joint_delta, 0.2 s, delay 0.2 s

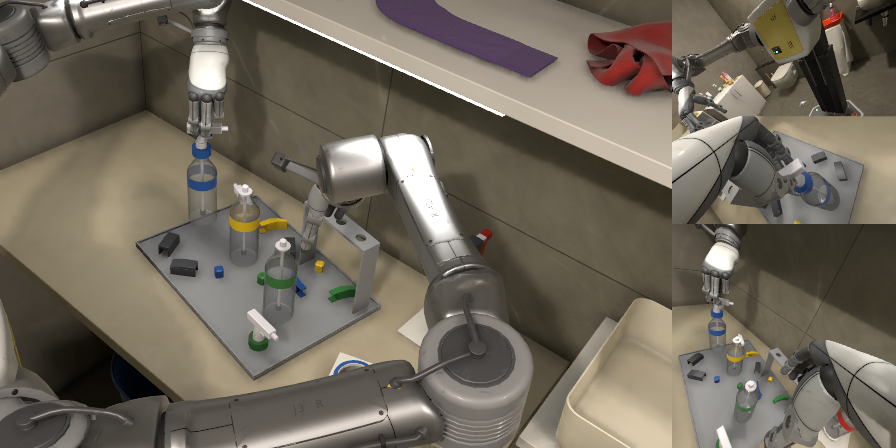R joints 90 51 -71 96 -90 55 -141, 607 13 287, -14 22 -97, 85 52 0, 80, tips 11 3 134, 25 99 136, 6 100 136, -11 100 131. L joints 77 67 -54 79 126 -105 -85, 624 363 276, 3 6 -100, 54 84 7, 10, tips 16 -37 134, 26 -64 135, 7 -64 135, -11 -47 60. Torso joints 715. Base. Camera 29 -606 976, 55 55 -63, 76 -65 10

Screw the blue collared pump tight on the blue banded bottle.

R425540555430774602440495t500499500i500499499m500498500r500497500 L508545475610583608773490t501468486i497518493m499514493r500501500 B500500500
